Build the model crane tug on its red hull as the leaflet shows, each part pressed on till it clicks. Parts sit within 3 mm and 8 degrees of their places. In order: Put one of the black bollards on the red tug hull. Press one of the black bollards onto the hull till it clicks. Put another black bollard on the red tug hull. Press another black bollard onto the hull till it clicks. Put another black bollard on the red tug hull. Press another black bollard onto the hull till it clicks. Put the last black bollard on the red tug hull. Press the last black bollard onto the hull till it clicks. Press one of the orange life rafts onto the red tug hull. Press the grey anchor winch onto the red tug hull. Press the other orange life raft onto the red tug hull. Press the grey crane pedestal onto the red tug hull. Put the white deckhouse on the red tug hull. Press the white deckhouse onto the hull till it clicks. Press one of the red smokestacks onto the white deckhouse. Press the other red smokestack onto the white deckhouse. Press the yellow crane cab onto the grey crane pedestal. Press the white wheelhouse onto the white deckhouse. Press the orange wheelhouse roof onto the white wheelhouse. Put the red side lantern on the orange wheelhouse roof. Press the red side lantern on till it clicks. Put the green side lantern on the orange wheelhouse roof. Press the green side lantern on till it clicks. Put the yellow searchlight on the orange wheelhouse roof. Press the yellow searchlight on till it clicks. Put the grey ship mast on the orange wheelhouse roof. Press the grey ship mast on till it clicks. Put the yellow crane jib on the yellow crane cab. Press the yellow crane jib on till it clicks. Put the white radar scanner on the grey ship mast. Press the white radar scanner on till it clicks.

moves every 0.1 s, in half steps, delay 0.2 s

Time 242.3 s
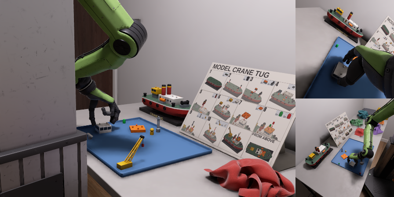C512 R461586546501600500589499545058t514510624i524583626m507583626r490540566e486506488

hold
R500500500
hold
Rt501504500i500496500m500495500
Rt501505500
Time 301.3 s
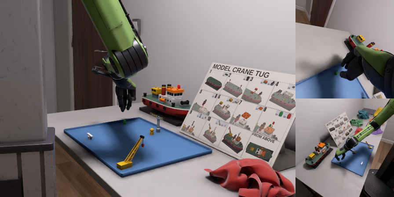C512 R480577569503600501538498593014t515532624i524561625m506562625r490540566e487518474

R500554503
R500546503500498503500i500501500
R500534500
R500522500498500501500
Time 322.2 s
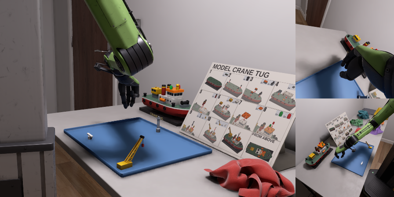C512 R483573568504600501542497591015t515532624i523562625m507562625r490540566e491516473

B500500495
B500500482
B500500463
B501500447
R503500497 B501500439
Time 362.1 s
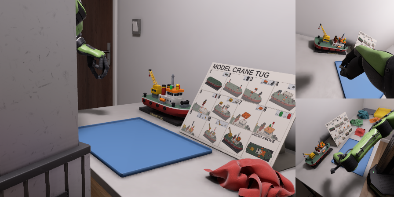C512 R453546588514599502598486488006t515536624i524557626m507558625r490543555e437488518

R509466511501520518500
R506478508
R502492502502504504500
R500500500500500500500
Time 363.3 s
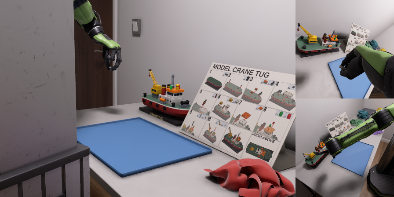C512 R469538587501600498593498464006t515536624i524557626m507558625r490543555e439473525

R502498500 B500500427
B500500428
B500500433
B500500442
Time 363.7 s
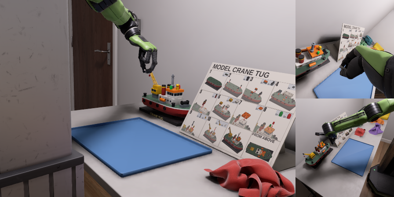C512 R506538573500600497584498445006t516535625i523556625m506557625r490543555e463472519

B500500454
R496500501 B500500469
B500500485
R493500503 B504500495
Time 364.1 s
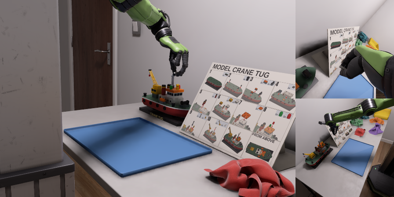C512 R532538557500600498574499433006t516535625i523556625m506556625r490543555e482472510

B514500496
B526500492
Rt500510497m500496498 B538500488
B548499485
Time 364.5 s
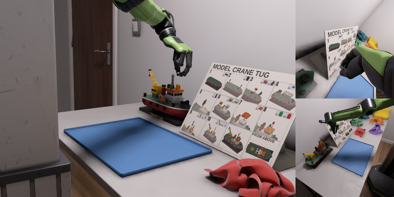C512 R534538557500600498573499431006t516535625i523556625m506556625r490543555e484473510

B556499481
B562499480
R500498500 B566499479
R500500500 B568499477
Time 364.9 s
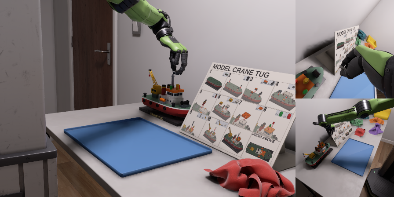C512 R531538570500600498569499428006t516535625i523556625m506557625r490543555e480473523

B568498477
B565499478
B560499481
R499498498 B553499483
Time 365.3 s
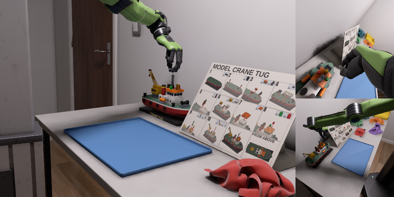C512 R528539587500600497564498423006t516535625i523556625m506557625r490543555e474473544

B544499485
B533499490
B522500494
hold
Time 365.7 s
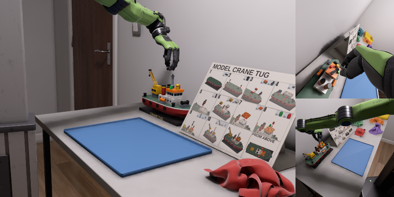C512 R527539601500600497561498420006t516535625i523556625m506557625r490543555e471473560

hold
hold
hold
hold
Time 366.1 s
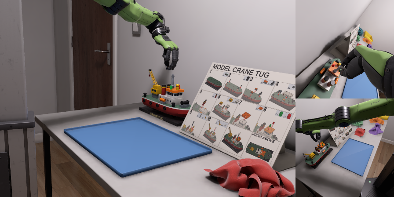C512 R526538603499600497560498420006t516535625i523556625m506557625r490543555e470473565

hold
hold
hold
hold
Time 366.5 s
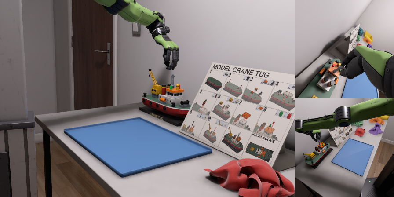C512 R526539603499600497560498420006t516535625i523556625m506557625r490543555e470473565

hold
hold
R507508493505512497500t500512496
R515514483510522494500t500515495i499494498m500494497
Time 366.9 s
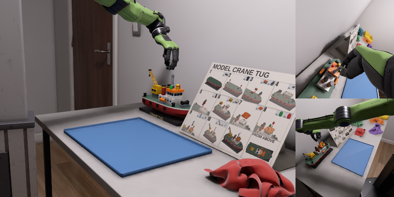C512 R527538603499600498560498420006t516535625i523556625m506557625r490543555e470473565

R517516482512524492500t500515494i499493497
R513516487510518494500m500493496
R506514494508510497500
R501512497
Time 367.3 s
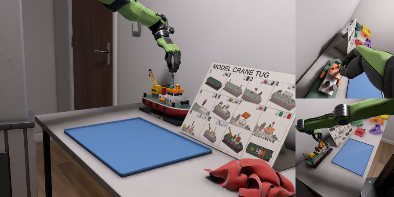C512 R530542600504600505548502412005t515536624i524556625m507557625r490543555e470470566

hold
R500504500
hold
R500500500t502515495m499492497
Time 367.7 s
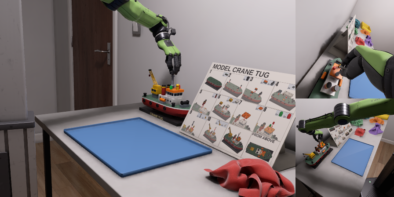C512 R530543600504600506546504411005t515536624i524555625m507557625r490543555e470469566

R500500500500500500500t502511497i499496499m499494498
Rt500504499i500499499m500498499
Rt500499500i500501500m500501500
Rt500498500i500502500m501503500
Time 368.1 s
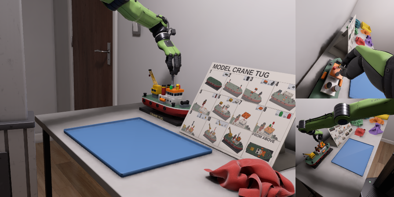C512 R530544600504600507546504412006t515535624i524556625m506557625r490543555e470469566

Rt500497500i500503500m500503500
hold
hold
Ri500502500m500501500r500498505
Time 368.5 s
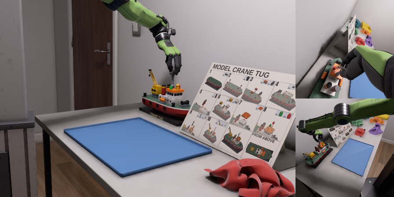C512 R530544600504600507546504412011t515533624i524558625m507560625r490543555e470469566

R498494501500502500500i500502500m500501500r500497506
R497476499500510500500i499502501r500497507
R497462499500516500500r500499506
R497468495500516500500i500501500
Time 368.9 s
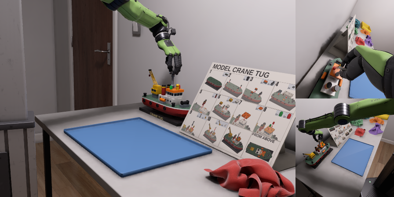C512 R530543600504600507545504411014t515532624i524561625m507562625r490540560e470469566

R499486491500512500500r500501503
R501498480498514501500
R503502472498518501500
R502504477
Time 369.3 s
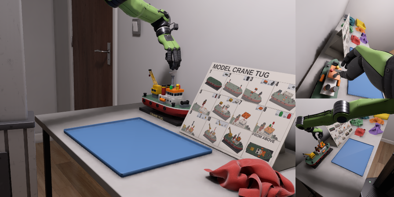C512 R530538598505600506534504406015t515532624i524562625m507562625r490540566e471466567

R501506490
hold
hold
hold
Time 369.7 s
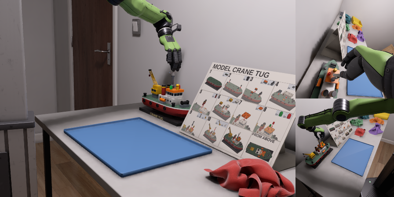C512 R530539595505600505529504404015t515532624i524562625m507562625r490540566e472464567

R500500500
R501500502500498500500
R506500513500486500500
R512500523502474499500
R515500531502466499500
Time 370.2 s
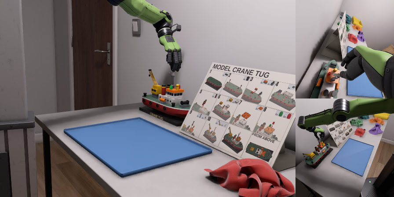C512 R531539595505600505531503405015t515532624i524562625m507562625r490540566e472465567

R514500529502468499500
R507500519500478500500
R503504508500490500500
R501516502500492500500
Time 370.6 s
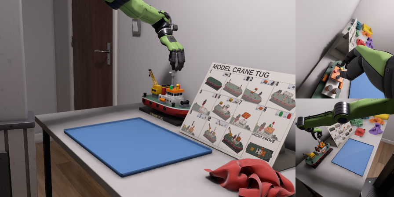C512 R533539601504600507551504414015t515532624i524562625m507562625r490540566e472468565

R502526499500490500500
R502520499
hold
hold
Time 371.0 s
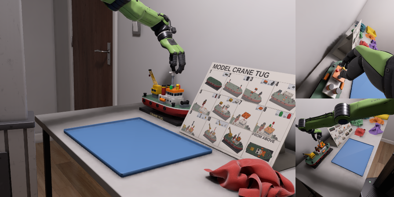C512 R534543601503600507557504418015t515532624i524562625m507562625r490540566e471470565

R501498497
hold
hold
hold
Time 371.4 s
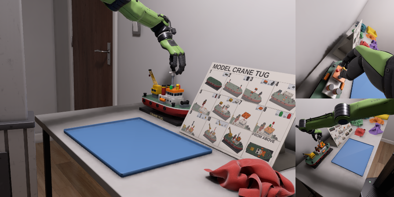C512 R534543601503600507557504418015t515532624i524562625m507562625r490540566e471470565

hold
R501500497
R501500497500502500500
hold
hold
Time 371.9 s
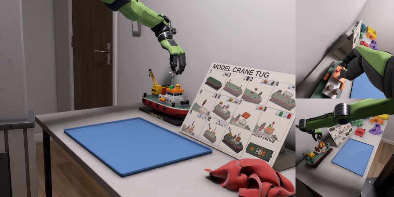C512 R534543601503600507556504418015t515532624i524562625m507562625r490540566e471469565

R498494504
R497488507500502500500
R496480505500506500500
R497476499500510500500
